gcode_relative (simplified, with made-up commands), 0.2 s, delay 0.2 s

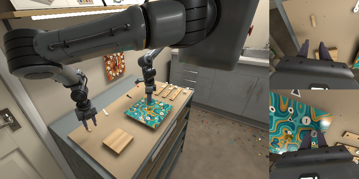R 339 -85 63, 0 0 -100, 47 -88 0, 24. L 451 338 103, 0 0 -100, -36 -93 0, 36. Base. Camera -86 584 633, 55 -66 -52, -79 -61 -7

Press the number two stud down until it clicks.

T1 G91 G1 X0.0 Y0.0 Z0.0 A0.0 B0.0 C0.0 S38.0
